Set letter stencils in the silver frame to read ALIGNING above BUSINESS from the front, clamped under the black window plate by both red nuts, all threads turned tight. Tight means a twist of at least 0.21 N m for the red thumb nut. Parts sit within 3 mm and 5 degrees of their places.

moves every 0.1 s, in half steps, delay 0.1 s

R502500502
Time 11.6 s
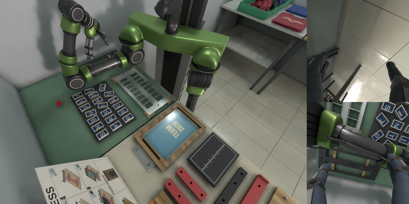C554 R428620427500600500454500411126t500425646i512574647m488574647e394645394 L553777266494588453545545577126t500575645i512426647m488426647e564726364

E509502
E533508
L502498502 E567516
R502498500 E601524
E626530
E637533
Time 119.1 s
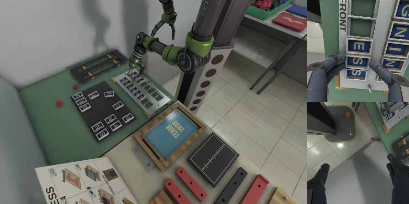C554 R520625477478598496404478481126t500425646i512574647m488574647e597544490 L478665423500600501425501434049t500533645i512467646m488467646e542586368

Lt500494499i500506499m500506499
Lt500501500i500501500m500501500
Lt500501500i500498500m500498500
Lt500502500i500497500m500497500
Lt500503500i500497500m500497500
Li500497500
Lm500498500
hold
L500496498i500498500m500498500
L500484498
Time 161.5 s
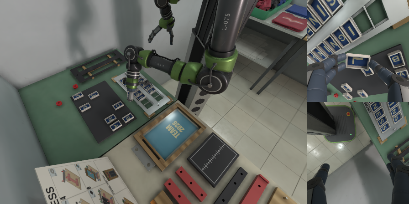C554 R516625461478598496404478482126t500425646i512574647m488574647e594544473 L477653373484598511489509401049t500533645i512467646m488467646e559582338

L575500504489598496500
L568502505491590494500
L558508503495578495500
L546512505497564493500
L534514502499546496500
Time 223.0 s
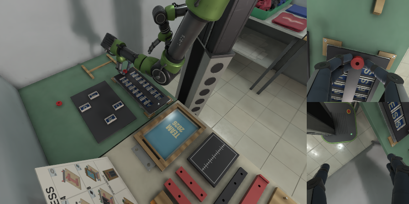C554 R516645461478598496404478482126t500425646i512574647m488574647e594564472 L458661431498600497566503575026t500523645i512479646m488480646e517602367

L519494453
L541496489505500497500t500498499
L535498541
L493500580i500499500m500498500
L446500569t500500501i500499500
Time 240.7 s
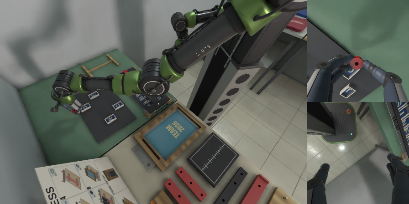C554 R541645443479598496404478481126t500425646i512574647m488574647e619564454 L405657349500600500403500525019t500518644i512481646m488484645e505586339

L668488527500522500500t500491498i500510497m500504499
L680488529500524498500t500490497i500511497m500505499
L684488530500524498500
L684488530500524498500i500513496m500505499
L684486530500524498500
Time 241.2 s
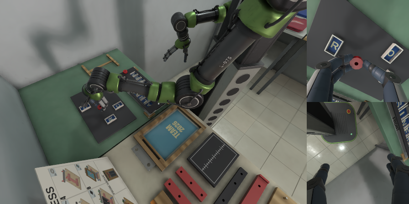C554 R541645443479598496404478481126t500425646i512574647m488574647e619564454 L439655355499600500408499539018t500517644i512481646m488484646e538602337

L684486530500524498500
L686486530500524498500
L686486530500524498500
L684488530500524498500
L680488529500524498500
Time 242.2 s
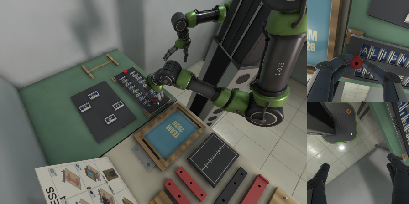C554 R541645443478598496404478481126t500425646i512574647m488574647e619564454 L508650366499600500424499565017t500517644i512482646m488485646e597598318

L531498506t500492498i500511497m500504499
L513498505t500494498i500510497m500502499
hold
hold
hold
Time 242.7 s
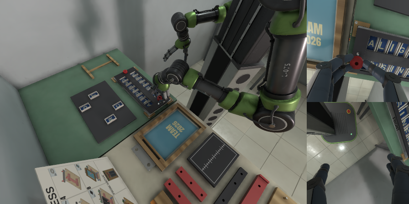C554 R541645443478598496404478481126t500425646i512574647m488574647e618564454 L513649367499600500426500567018t500518645i512482646m488484646e601595312

hold
hold
L498502500
L496502499
hold
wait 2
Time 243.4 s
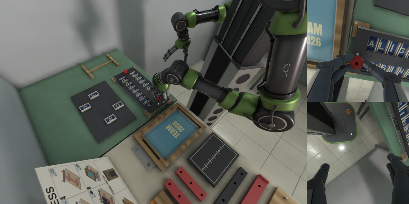C554 R541645443478598496404478481126t500425646i512574647m488574647e618564454 L513650367500600500426500567018t500518645i512482646m488484646e601595312

L497512504
L497524506
L497536506
L499542504498500500500
L500540502
L500534500
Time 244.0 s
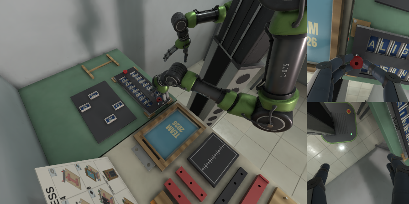C554 R541645443478598496404478481126t500425646i512574647m488574647e618564454 L513655368500600499426500567018t500518645i512482646m488484646e600595312

L498524500
L498518500
L498512500
L500510500
L500508500
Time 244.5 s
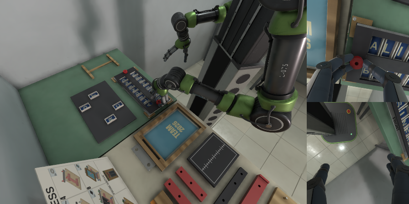C554 R541645443478598496404478481126t500425646i512574647m488574647e618564454 L513660368500600499426501567018t500518645i512482646m488484646e599596312

L500508500
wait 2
Lt500492498i500511496
Lt500490497m500504499
Lt500489496i500512495m500505499
hold
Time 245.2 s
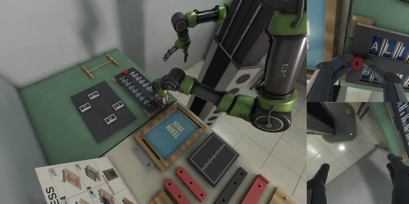C554 R541645443478598496404478481126t500425646i512574647m488574647e618564454 L513661368500600499426501567019t500518645i512482646m488484646e599596312

L500502500500520498500m500506498
L500502500500552498500
L500502500500582500500
L502502500500610500500
L502502500502632500500
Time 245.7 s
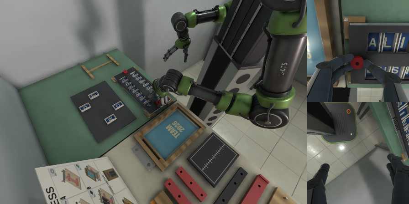C554 R541645443478598496404478481126t500425646i512574647m488574647e618564454 L513661368500600498447502585019t500519645i512483645m488483646e600596316

L502502500502646500500
L502502498502652498500
L502502498502620498500
L500500500502574498500
hold
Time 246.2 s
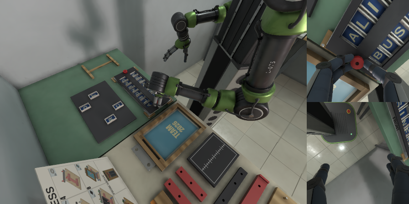C554 R541645443478598496404478481126t500425646i512574647m488574647e618564454 L514661368498600499540501592019t500519645i512483645m488483646e589601326

hold
L500502500500504498500i500510497m500506499
Lt500492498i500508498m500504500
Lm500504499
Lt500491497i500510496m500505498
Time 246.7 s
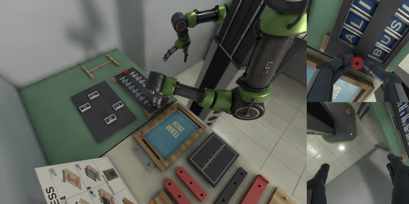C554 R541645443478598496404478481126t500425646i512574647m488574647e618564454 L514661368499600500544501590019t500519645i512482646m488483646e588602326

Lt500494498i500507498m500504499
Lt500499499i500502499m500501500
Lt500501500i500499500m500499500
Lt500502500i500497500m500497500
Lt500503500i500497500m500496500
hold
Li500498500
Li500499500
L504498491m500499500
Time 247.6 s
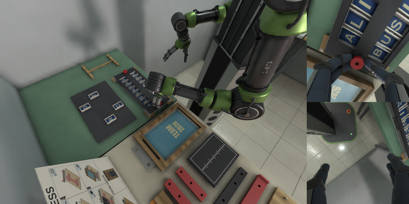C554 R541645443478598496404478481126t500425646i512574647m488574647e618564454 L514661368499600500544500590028t500523645i512478646m488479646e588602326

L513494466t500501500
L525492456500500498500m500499500
L538494493i500499500
L528496542t500498500
L482500574
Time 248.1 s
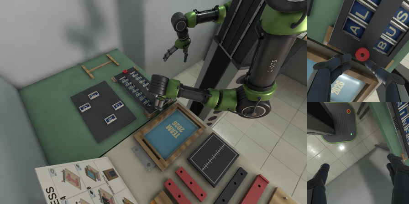C554 R541645443478598496404478481126t500425646i512574647m488574647e618564454 L518660364500600500544500590030t500525645i512478646m488477646e593601327

L433500560
L413500509
L434500461i500512499
L501502431i500505500m500508499
L561500440i500501500m500503500
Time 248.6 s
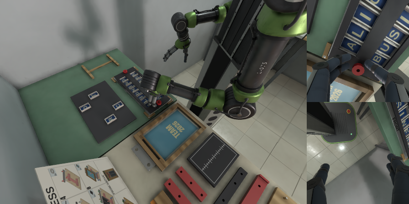C554 R541645443479598496404478481126t500425646i512574647m488574647e618564454 L508660368500600500544500590031t500524645i512477646m488476647e583603328

L587500492m500501500
L570502538t500491498
L497500567t500492498
L438500557t500498500
L413502509i500510499
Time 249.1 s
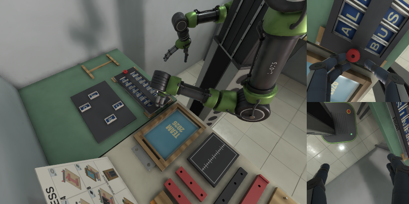C554 R542645442478598496404478481126t500425646i512574647m488574647e618564454 L517660369500600499544501590035t500523645i512466648m488477647e591601324

L434500463i500513498
L501500433i500505499m500507499
L562500441i500501500
L587500492i500499501m500501500
L572502536
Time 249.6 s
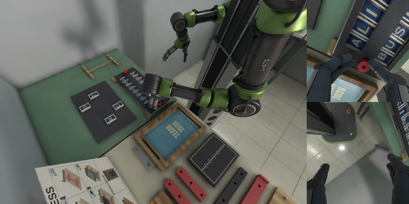C554 R540645444479598495404478481126t500425646i512574647m488574647e618564454 L515661364501600500544500590035t500530647i512478647m488477647e591601328

L497500567t500492498i500499500
L438500559t500498499
L413502509i500509498
L434500463t500501500i500512497
L501500433i500505499m500507498
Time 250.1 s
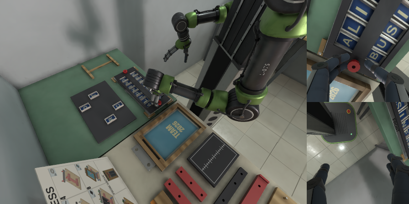C554 R541645442478598496404478481126t500425646i512574647m488574647e619564454 L510661370500600500544500590032t500523645i512475647m488473647e584603326

L561500440i500501500
L587500492m500501500
L572502536t500491499
L499500567t500491498i500499500
L438500559t500498500
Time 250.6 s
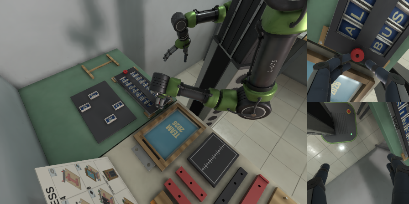C554 R541645443478598496404478481126t500425646i512574647m488574647e618564454 L519661367500600500544501590033t500525646i512473647m488477647e592600326

L413502509i500510499
L432500462i500513498
L501500433i500505499m500507498
L561500440i500501500m500502499
L587500492i500499501
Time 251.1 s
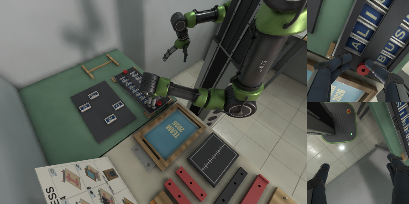C554 R540645443479598495404478481126t500425646i512574647m488574647e618564454 L508661366500600501544499590032t500527646i512479646m488477646e584603329

L572502536
L499500567t500491498i500499500
L438500559t500498499
L413502509i500510498
L434500461i500513498
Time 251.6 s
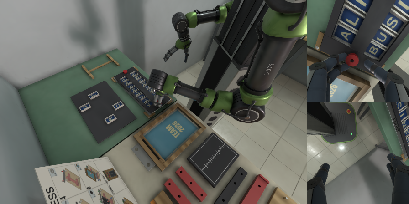C554 R541645442478598496404478481126t500425646i512574647m488574647e619564454 L512661371500600500544500590034t500523645i512474647m488471647e584603326

L501500433i500505499m500507499
L561500440i500501500
L587500494i500499500m500501500
L576502529t500491499
L514500533t500491499i500499500
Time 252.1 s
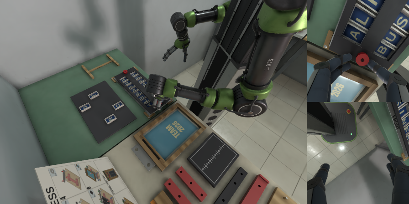C554 R541645443479598495404478481126t500425646i512574647m488574647e618564454 L517661365500600500544500590033t500527646i512478646m488477646e591601328

L466500516t500498500
L453502501
L465500501i500506499
Lt500501500i500503500
Li500501500
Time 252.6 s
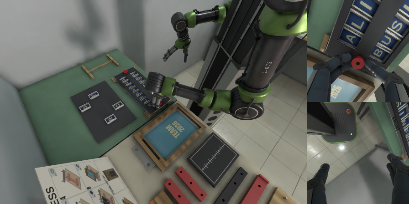C554 R541645443479598496404478481126t500425646i512574647m488574647e618564454 L513661368500600500544500590029t500524646i512477646m488477646e588602326

Li500499500
hold
hold
L514500470
L528502452
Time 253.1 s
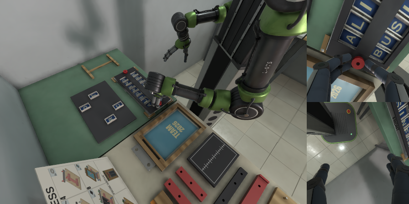C554 R541645443478598496404478481126t500425646i512574647m488574647e618564454 L513661367500600500544500590030t500524646i512477647m488477646e587602327

L545502480
L541502532
L495500568t500497499
L444500569t500499500
L415500520i500506499
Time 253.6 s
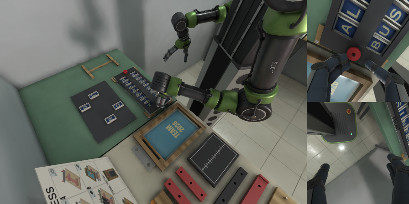C554 R541645442478598496404478481126t500425646i512574647m488574647e618564454 L517661370500600499544501590035t500524645i512467648m488477646e589601324

L427500467i500513498
L484500434t500499500i500503499m500504499
L552500433t500501500i500501500m500503500
L585500482t500499500
L582504530t500491498
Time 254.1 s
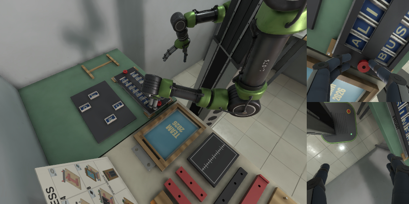C554 R540645443479598495404478481126t500425646i512574647m488574647e618564454 L512661364500600501544499590041t500534647i512477646m488476647e587602329

L512500563t500490498
L447500565t500498499
L413500520i500506499
L423502469i500512498
L484500436i500507499
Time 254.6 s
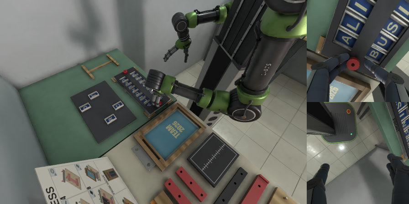C554 R541645442478598496404478481126t500425646i512574647m488574647e619564454 L510661369500600500544500590032t500524645i512476647m488474647e583603327

L552500433i500502500m500503499
L585498482i500499500
L584502531t500492499i500499500
L514500564t500490499
L447500565t500497500
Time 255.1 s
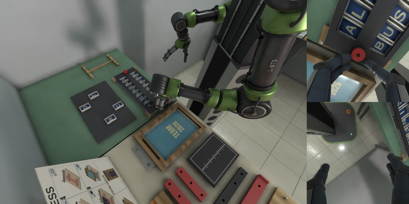C554 R541645443478598496404478481126t500425646i512574647m488574647e618564454 L519661367500600500544500590032t500525645i512475647m488477646e593600326

L413500520t500500501
L422500473t500501500i500513498
L472500464t500501500
L529500479i500502500
L545500497i500499500
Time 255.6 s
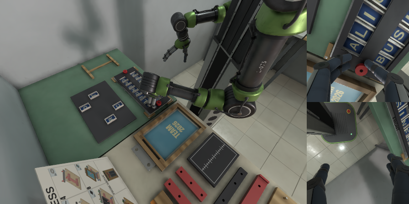C554 R541645443479598496404478481126t500425646i512574647m488574647e618564454 L508662367501600500544500590030t500524646i512478646m488477647e583603328

L537500499
hold
hold
hold
hold
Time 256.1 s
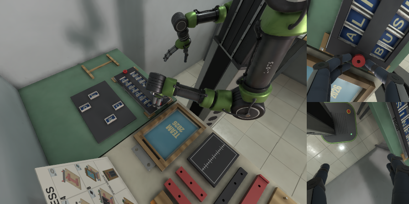C554 R541645442478598496404478481126t500425646i512574647m488574647e618564454 L514661367500600500544500590031t500524646i512477646m488477646e588602326

hold
L498502502500464500500t500503500i500496500m500497500
L497502504500430500500
L497502504500400500500m500497500
L500500502500392500500
